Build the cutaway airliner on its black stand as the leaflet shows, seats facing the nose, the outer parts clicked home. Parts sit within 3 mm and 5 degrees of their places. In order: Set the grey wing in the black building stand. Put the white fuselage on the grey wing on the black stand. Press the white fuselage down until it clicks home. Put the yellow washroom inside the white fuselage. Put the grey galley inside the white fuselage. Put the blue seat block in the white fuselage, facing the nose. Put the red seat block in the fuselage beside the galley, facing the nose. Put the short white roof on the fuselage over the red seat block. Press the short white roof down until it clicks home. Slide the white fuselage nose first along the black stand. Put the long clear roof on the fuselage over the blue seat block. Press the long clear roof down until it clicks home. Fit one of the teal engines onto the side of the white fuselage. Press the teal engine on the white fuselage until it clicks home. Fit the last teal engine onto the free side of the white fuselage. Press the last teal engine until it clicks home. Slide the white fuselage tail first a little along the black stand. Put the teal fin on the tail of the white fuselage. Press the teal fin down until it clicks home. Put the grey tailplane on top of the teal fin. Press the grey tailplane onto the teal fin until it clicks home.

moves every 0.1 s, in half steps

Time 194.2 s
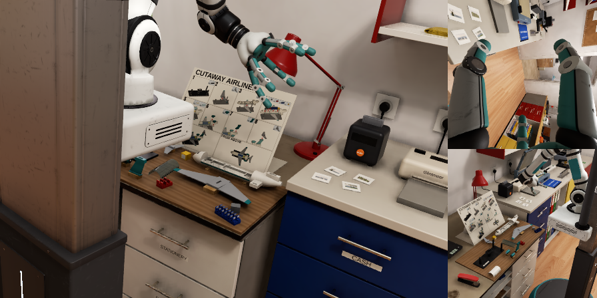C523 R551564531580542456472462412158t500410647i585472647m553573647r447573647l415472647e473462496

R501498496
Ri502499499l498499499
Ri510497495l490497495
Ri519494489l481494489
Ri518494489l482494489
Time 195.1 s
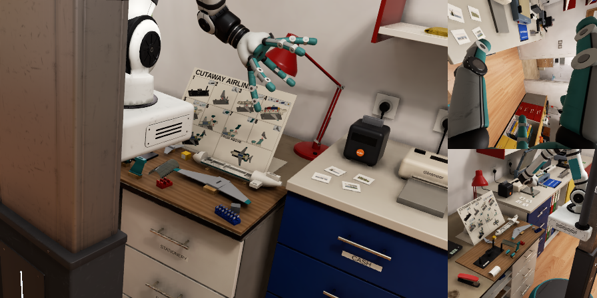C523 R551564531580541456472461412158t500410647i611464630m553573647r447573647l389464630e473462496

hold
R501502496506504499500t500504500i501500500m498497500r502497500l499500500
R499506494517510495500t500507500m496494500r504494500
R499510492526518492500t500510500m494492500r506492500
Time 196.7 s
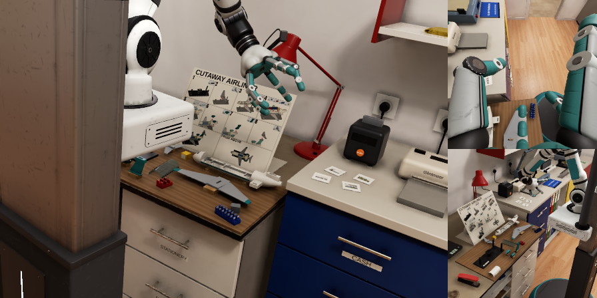C523 R548579528557564449421560487094t500443647i613464629m531544646r469543646l387464629e478464499

R496518497538546480500t500501500i500499500m501500500r499500500l500499500
R496516499538548478500t500508499i500500499m499498500r501498500l500500499
R496516499538548478500t500492502i502499498m507510502r493510502l498499498
R496516497536548480500
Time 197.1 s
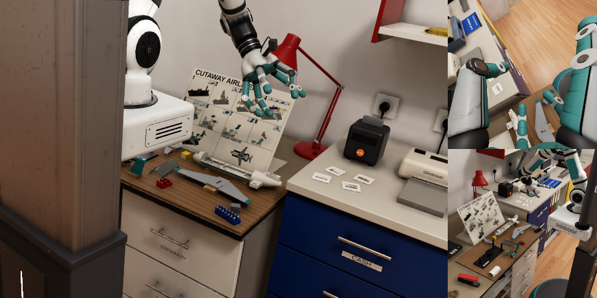C523 R547583528549570449435569533087t500448646i612464629m530541646r470541646l388464629e480465500

R496516499536548480500t500495501
R498514502534550480500
R496514501534552480500
R496514501532552479500
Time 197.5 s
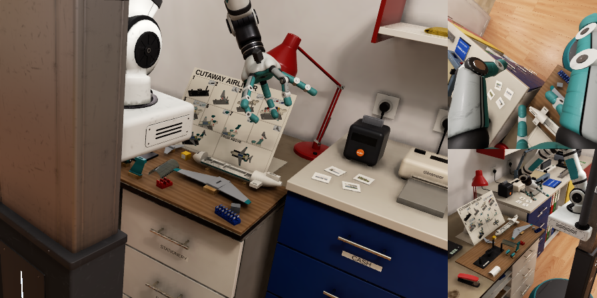C523 R546587529541576450466563570094t500445647i613463629m533545647r467545647l387463629e481465500

R496514501532552481500
R497514504530552481500
R499514504530554481500
R499512506530554481500
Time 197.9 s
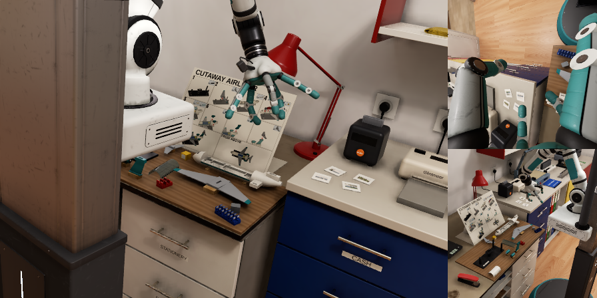C523 R545590530533582453508547588095t500445647i613463629m533545647r467545647l387463629e483466501

R497512506528554480500
R497512504526556480500
R499512506525558482500
R501512508525556482500
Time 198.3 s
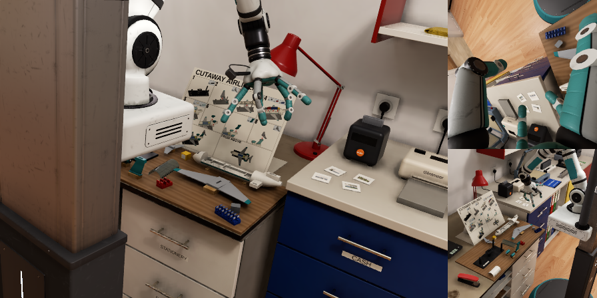C523 R544593532526586457551526582095t500445647i613463629m533545647r467545647l387463629e485467501

R501510508523556482500
R499510506523558484500
R501510508523558484500
R501508508521558483500
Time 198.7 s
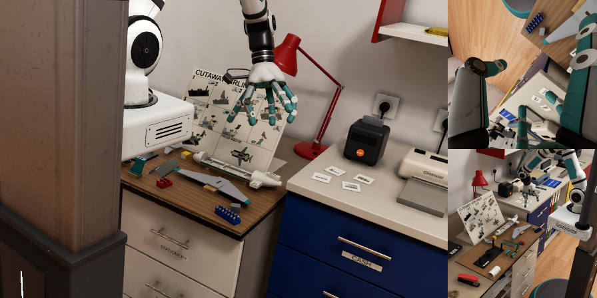C523 R544596535520590462584505555095t500445647i613463629m533545647r467545647l387463629e487468501

R500508510521560483500
R502508511521560485500
R503508509518560487500
R503508509518560487500
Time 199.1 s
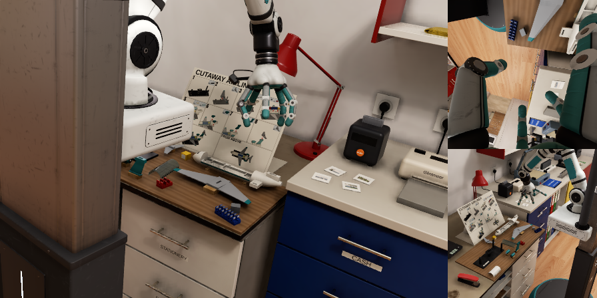C523 R544598538514593467599489511095t500445647i613463629m533545647r467545647l387463629e489468502

R504508511518560487500
R506506511517562487500
R506506511516562489500
R504506511516562489500
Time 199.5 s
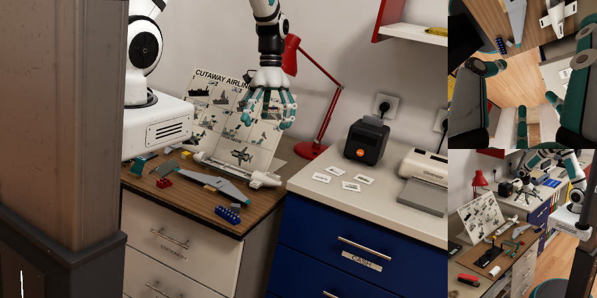C523 R545600541509596474591482464095t500445647i613463629m533545647r467545647l387463629e491469502

R504506511514562488500
R506504511514562490500
R508504512516562491500
R508504512514564492500
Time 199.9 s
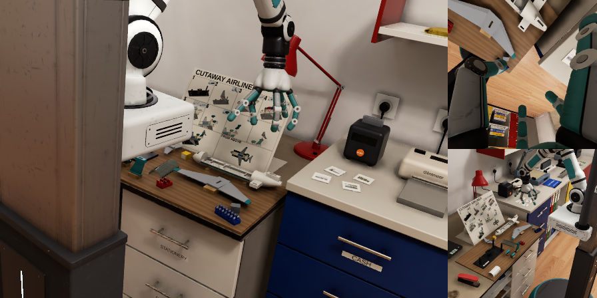C523 R547601544505598481562482424095t500445647i613463629m533545647r467545647l387463629e493470502

R508504512513564494500
R510504514513564494500
R510502512513564494500
R510502512511564494500
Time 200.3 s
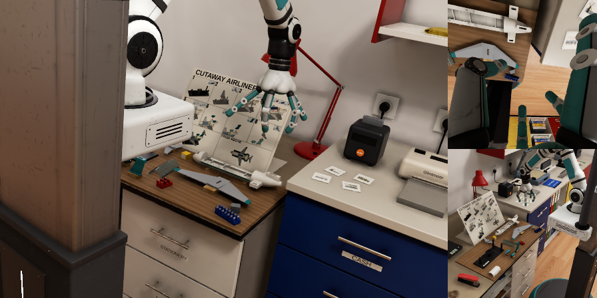C523 R549602548502599489518488402095t500445647i613463629m533545647r467545647l387463629e495471502

R510502512511564496500
R512502512511564498500
R514502511511564498500
R512500510511558498500
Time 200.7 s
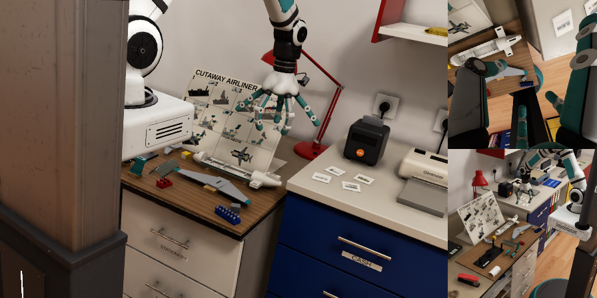C523 R552603551500600496469496405095t500445647i613463629m533545647r467545647l387463629e497472502

R510498510508548499500
R507498505506536499500
R506500503504526499500
R502500500502516500500
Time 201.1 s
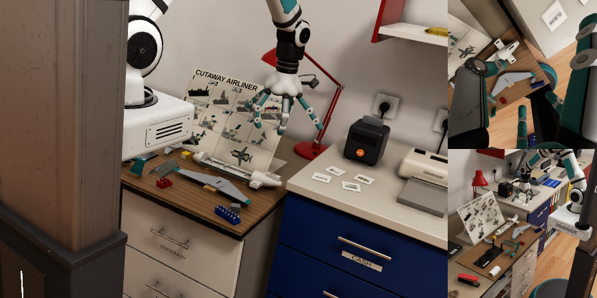C523 R553603553500600500446500416095t500445647i613463629m533545647r467545647l387463629e498472501

hold
hold
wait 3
R499496496
hold
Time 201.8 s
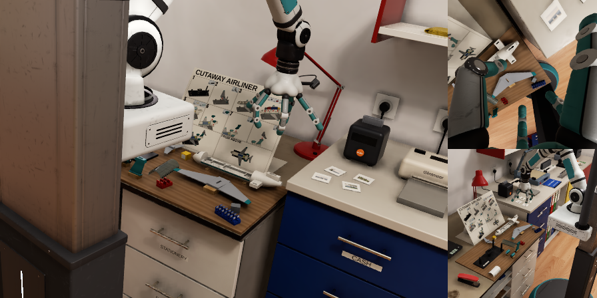C523 R553603553500600500445500416095t500445647i613463629m533545647r467545647l387463629e498472501

hold
hold
B499501500
B496506500
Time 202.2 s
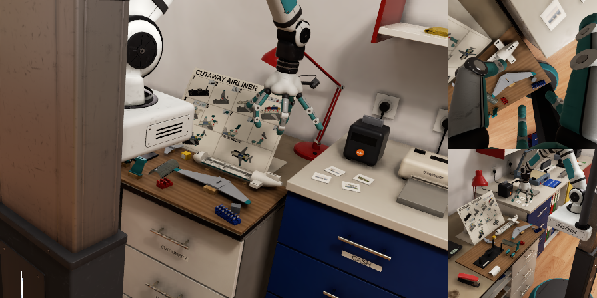C523 R553603553500600500445500416095t500445647i613463629m533545647r467545647l387463629e497472501

B490516500
B483527500
B478535500
B475540500
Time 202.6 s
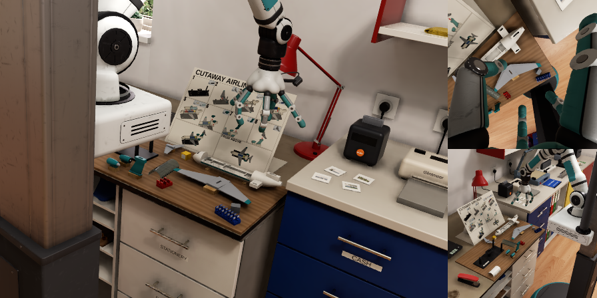C523 R538603554500600500445500416095t500445647i613463629m533545647r467545647l387463629e485472502

B474541500
B475539500
R502500498 B478535500
B483528500
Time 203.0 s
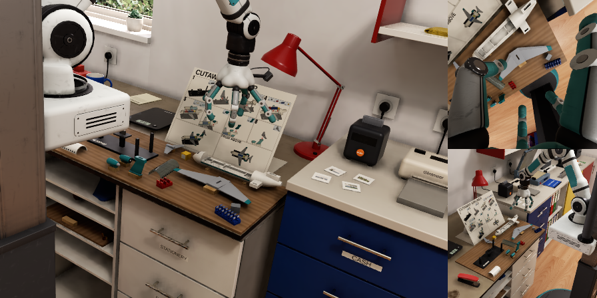C523 R518603556500600500445500416095t500445647i613463629m533545647r467545647l387463629e465472504

B489518500
B495508500
hold
hold
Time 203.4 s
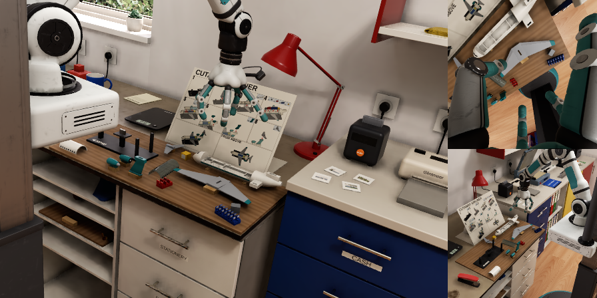C523 R515603556500600500445500416095t500445647i613463629m533545647r467545647l387463629e460472505

hold
hold
hold
hold
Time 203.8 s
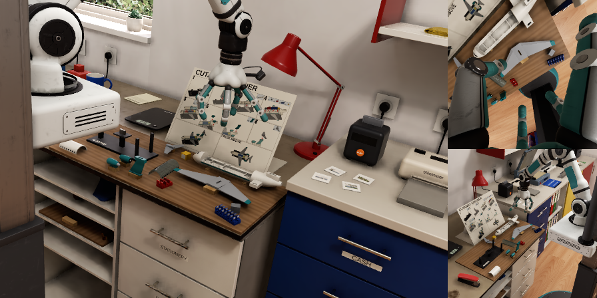C523 R515603556500600500445500416095t500445647i613463629m533545647r467545647l387463629e460472505

hold
hold
R500504498e500506500
R498516498e500518500
R498530498e500532500
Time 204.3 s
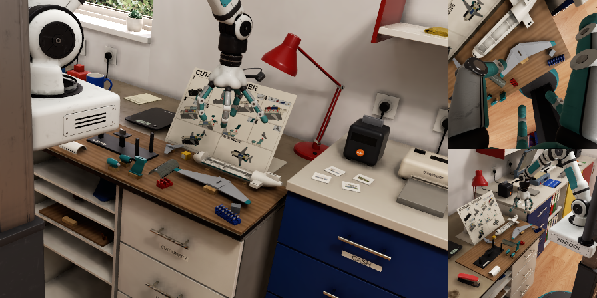C523 R515605556500600500445500416095t500445647i613463629m533545647r467545647l387463629e460474505

R500540498e502542502
R500550498e505546505
R500548498e505544505
R498540498e502540500
